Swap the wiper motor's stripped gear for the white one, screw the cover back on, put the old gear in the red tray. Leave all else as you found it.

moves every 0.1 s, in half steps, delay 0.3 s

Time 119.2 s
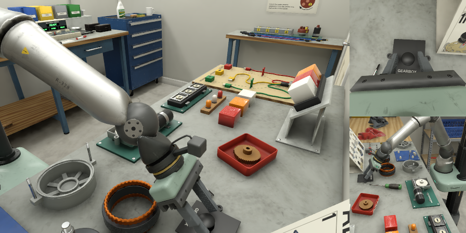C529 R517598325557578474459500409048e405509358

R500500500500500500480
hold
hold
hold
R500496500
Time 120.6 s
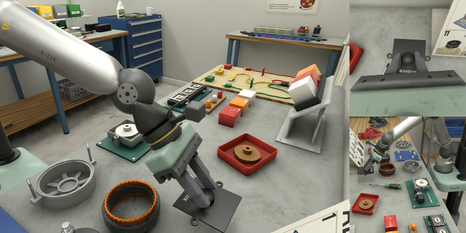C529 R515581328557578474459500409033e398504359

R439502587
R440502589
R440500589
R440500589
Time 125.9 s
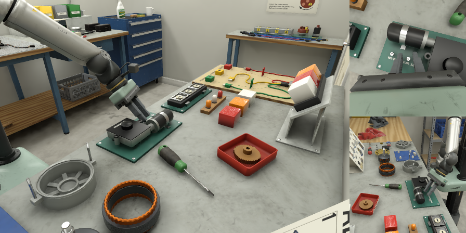C529 R475596421560579488480500402024e380498383

hold
R500500500500500500476
hold
hold
hold
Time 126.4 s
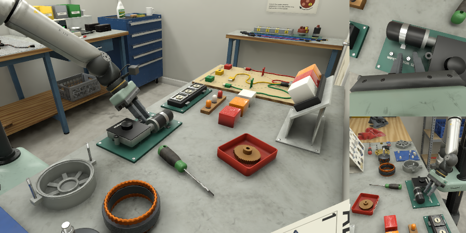C529 R475596421560579488480500402024e380499384

R499496498
R499484498
R499466498
R500448497500502500500
R500438493500506500500
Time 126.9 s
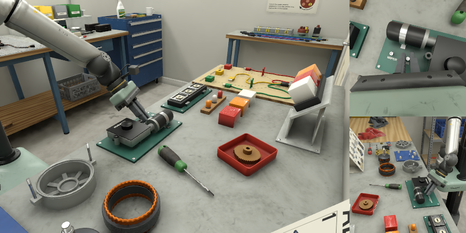C529 R475596421560579488480500402009e380499383

R496448481500514500500
R494468470498522501500
R494486463498528501500
R495498462500530500500
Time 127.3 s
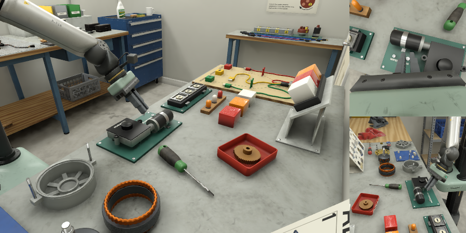C529 R475586420559579487479500402009e376497380

R495506469500524500500
R497512478499516498500
R496518488499508498500
R499520496500504500500
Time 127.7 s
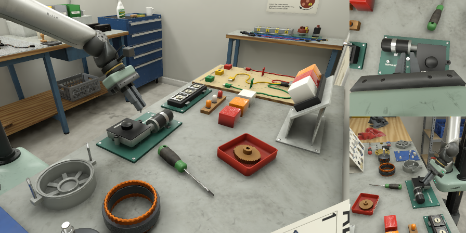C529 R474581413555580476460500408009e374496379

R500514500
hold
hold
hold
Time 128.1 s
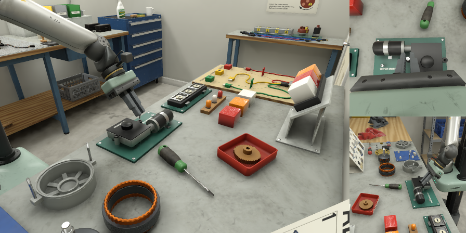C529 R473585410554579471453500412009e376497380

R500504500
R500508500
R500510500
R500510500
R500510500
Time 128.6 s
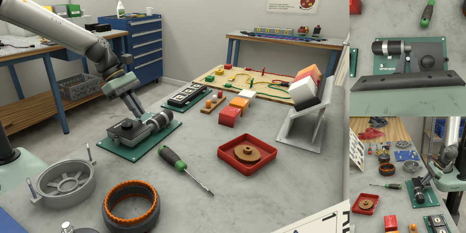C529 R473586410554579471452500412009e376497380

R500510500
hold
hold
R501502502500500500514
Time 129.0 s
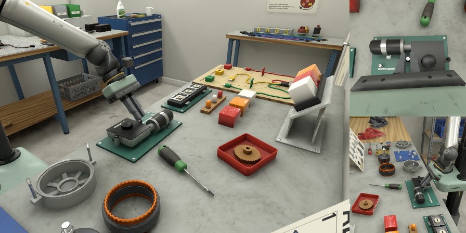C529 R473588410553579471452500412009e377497381

hold
hold
hold
hold
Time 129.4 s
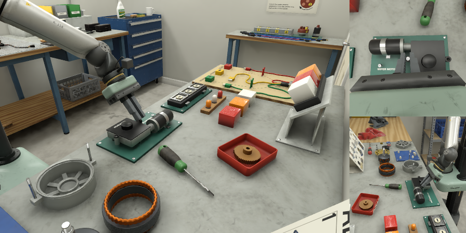C529 R473589410554579471452500412018e377497381

hold
R502484503500498500500
R504468509500494500500
R511466529501488502500
R517476549501482502500
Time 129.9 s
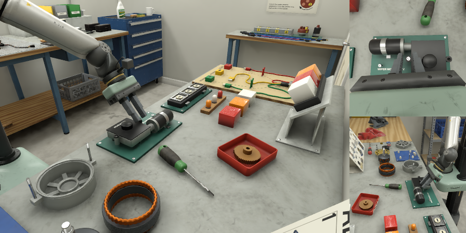C529 R473588410554579471453500412023e377497381

R526488565500474500500
R529498573500470500500e519510523
R525516563500474500500
R518532546499482498500
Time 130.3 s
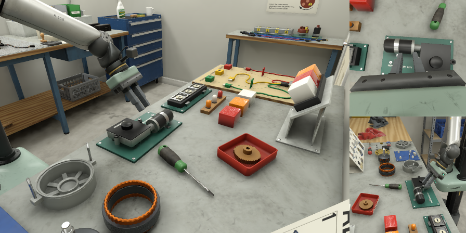C529 R476582418556580478463500407023e377497381

R510550525500490497500
R504560512502494499500
R500548503
R500530500
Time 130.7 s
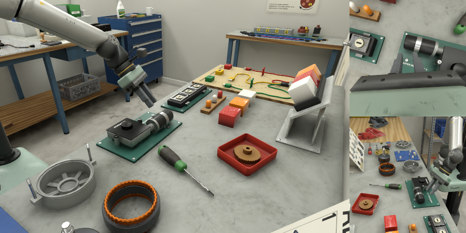C529 R481587430559579487479500402023e382500386

R500514500
R500504500
hold
hold
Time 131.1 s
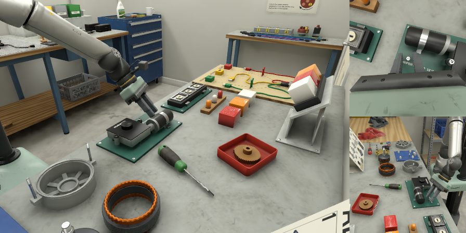C529 R481596431560579488481500402023e386502389

R500500500500500500476
hold
hold
hold
R500496500
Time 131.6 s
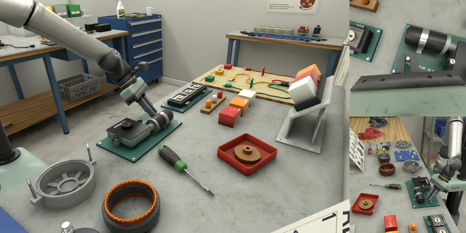C529 R481596431560579488481500402009e386502389

R499482498
R499464496
R496442491500502500500
R491432484500504500500
R483444465500508500500
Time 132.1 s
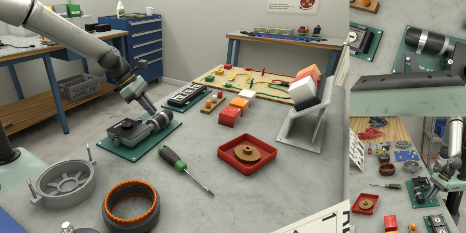C529 R481593430560579488481500402009e385502389

R472466446501512502500
R461484427500514503500
R457494415498516501500
R454500410500518500500
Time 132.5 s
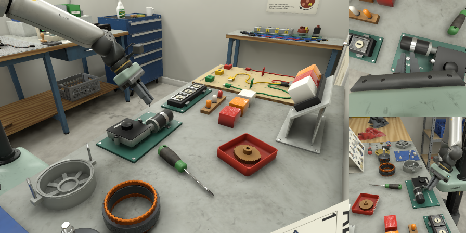C529 R478581425559579486476500403009e379498383

R454500410500520500500
R456500413500518500500
R459504421498516501500
R466510438498514501500
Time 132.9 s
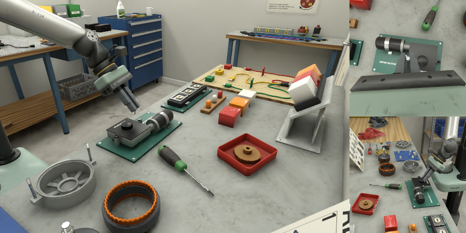C529 R468580406557580479464501407009e368494374

R477518457500510500500
R487524475
R495526489500502500500
R499518498
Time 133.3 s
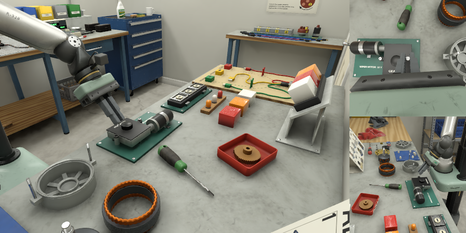C529 R460581391554580472454500411009e359493368

hold
R500500500
hold
hold
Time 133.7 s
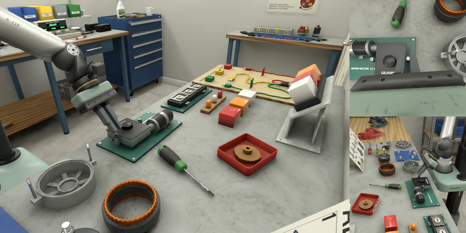C529 R459586388553580472453500412009e359493368

R498502501
R498506501
R500510503
R500512500
R500510500
R500508500
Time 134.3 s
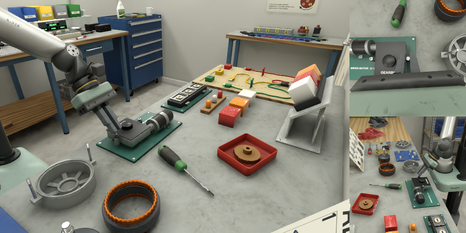C529 R459586388553580472453500412009e359493368

R500506500
hold
hold
R501502502500500500515
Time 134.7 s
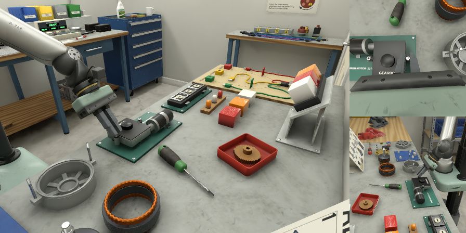C529 R459588388553580471453500412009e360493369

hold
hold
hold
hold
hold
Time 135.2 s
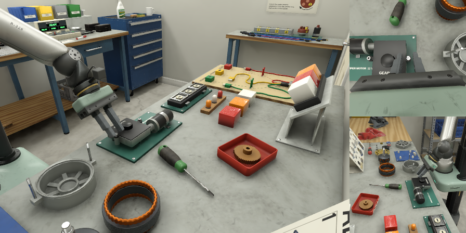C529 R459589388553580471453500412024e361493369

hold
R500482500
R504464499500502500500
R521458495500508500500
R541464493499514498528
R564478490497522500500
R580492485497530500500
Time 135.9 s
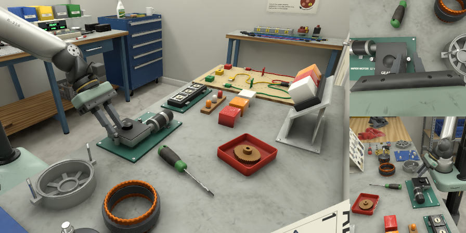C529 R459585388553580471452500412024e359493368

R592500482498532497500e588522546
R589500481497532495500
R577508480495526493500
R563518475497518495500
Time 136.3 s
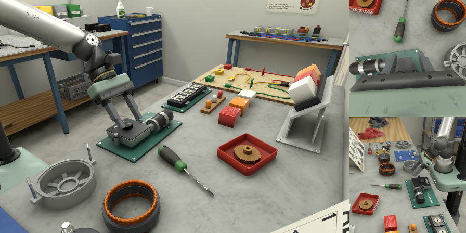C529 R472580386548579462438499421052e370495373

R541518478
R521518485499502498500
R507510493
hold
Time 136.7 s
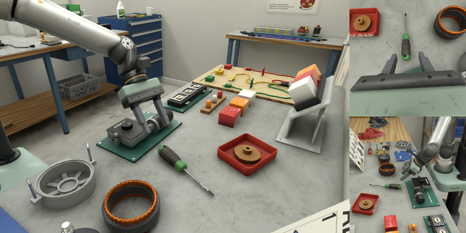C529 R490581381542577451424500435052e387501381

hold
R500500500
R500504500500500500497
R503518498
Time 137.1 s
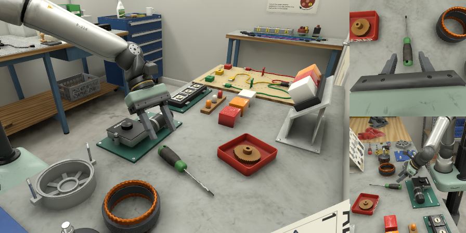C529 R493584379542576450423500436052e390502382

R508538494500502500500
R511556492
R511566492500502500500
R509554491
R505536494
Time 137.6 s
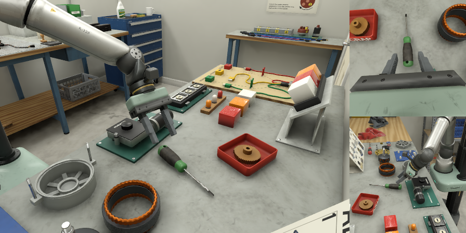C529 R493588379541576450423500436049e392503382

R502516496
hold
hold
hold
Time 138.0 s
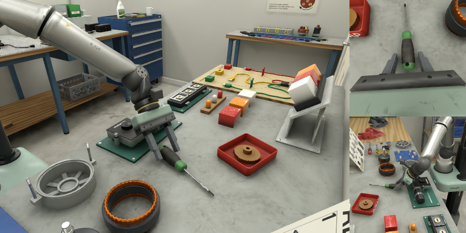C529 R495599377541576449422500437049e398507385

R500500500500500500460
R500500500500500500460
R500500500500500500460
hold
R498490504
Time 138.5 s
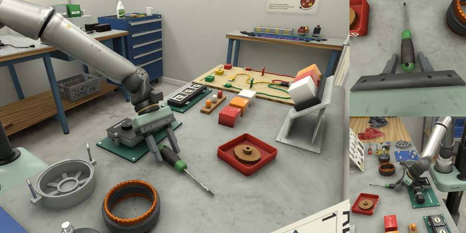C529 R496600377541576449422500437041e398507385

R494472509
R489448515502502499500
R483426524504504499500
R482414537510508500500
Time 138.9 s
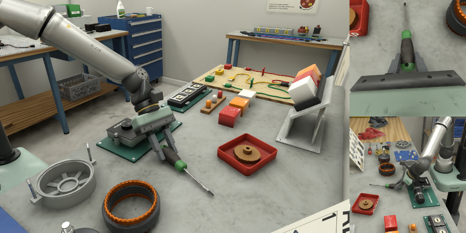C529 R495599377541576449422500437032e398507385

R483412549517514500500
R486418556524522500500
R488426567532530500500
R490436573536536502500
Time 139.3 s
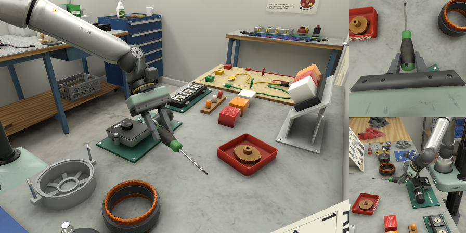C529 R492584383539578451420503440032e391503382

R493442573537540504500
R494450575535542505500
R491458577533542506500
R489466578531544505500
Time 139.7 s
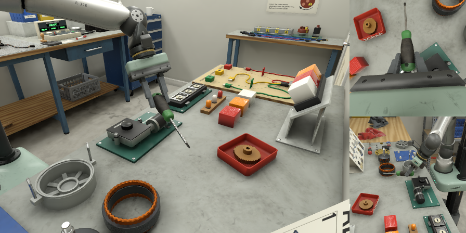C529 R489568397529588463409514460032e390502382

R490474576529548507500
R489486578526548509500
R487492580523548508500
R486498578520548508500
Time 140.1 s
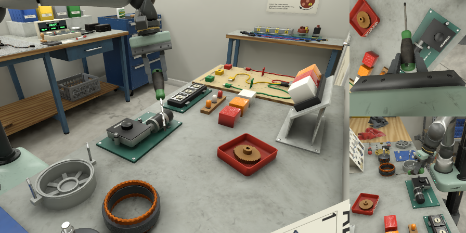C529 R487558414516597480401516496032e396506386

R488504570516546509500
R489508557512536506500e512520528
R492506537508524504500e505512521
R495502521505514504500
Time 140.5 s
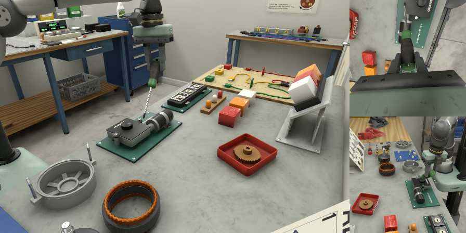C529 R484556431505600494407507535032e403512392

hold
hold
hold
hold
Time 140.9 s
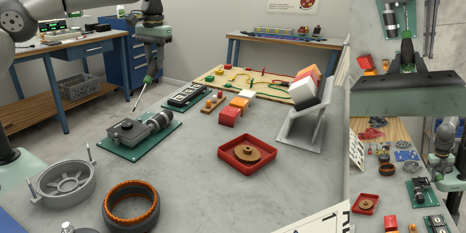C529 R482557440500600500416500554032e405515397

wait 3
R499518498500500500507
R499538498
R499548498
R497546495
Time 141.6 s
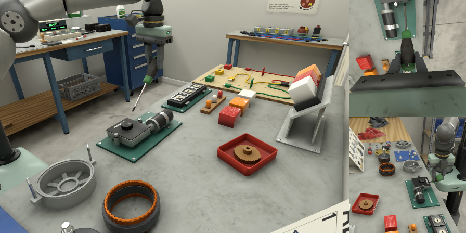C529 R482557440500600500416500554032e405515397

R492524486495500503500
R487498478492500506500
R482482471486500508500
R478474464481500511500
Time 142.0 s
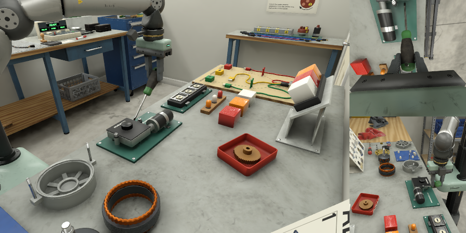C529 R482567439499600500416500554033e403513395

R476472466482500513500
R476474463482500513500
R476476463482500510500
R480480468484500509500
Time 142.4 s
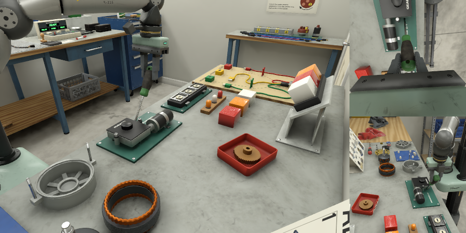C529 R478563433493599489416500554032e403513395

R482484474487500509500
R488490479490500507500
R492496489493500505500
hold
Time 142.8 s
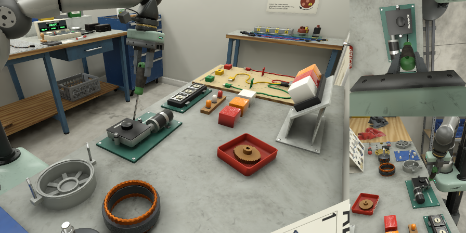C529 R473558425486596478416500554032e402513395

hold
R500500500500500500507
R500494500500498500490
R499472498505494497500
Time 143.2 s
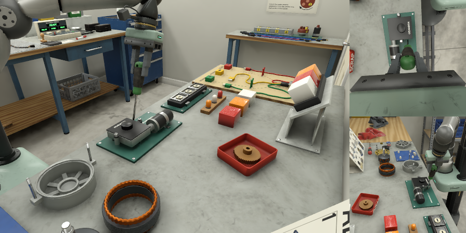C529 R471557423483595474416500554032e402513395

R495448496511484495500
R489440484519456496500
R488448472526426499500
R494468467527406503500
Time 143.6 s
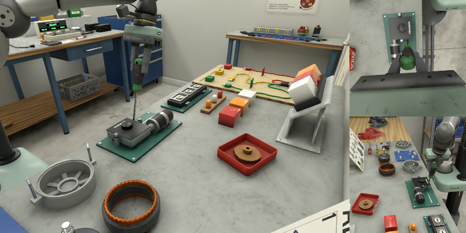C529 R471553423486596476414500551031e402512395

R503490469521396505500
R508500470518392505500
R508500470517392503500
R508502473513392501500e484488474
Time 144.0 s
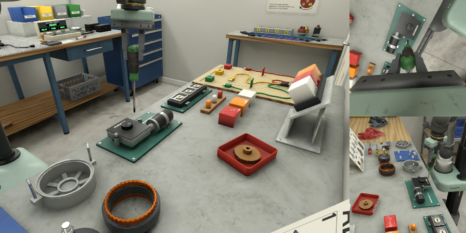C529 R470544417495599489400495494031e394505385

R507506478512398499500e486490480
R504508488506420498500
R504510495502446499500
R502506499500474500500
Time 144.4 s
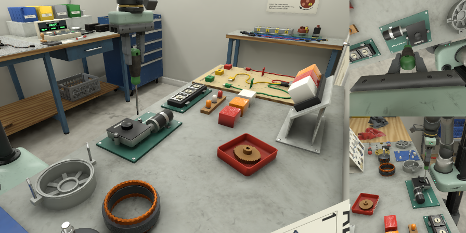C529 R471545411499600498437498422031e390501377

R502502499500492500500
hold
hold
R500504500
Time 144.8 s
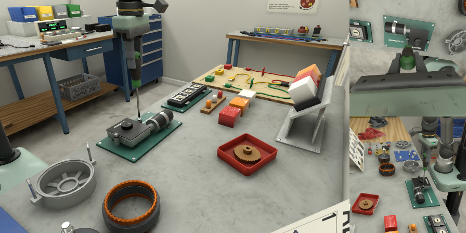C529 R472547410500600500467500406031e389501375

R500508503
R498510501
R500512500500508500500
R500508497500548500500
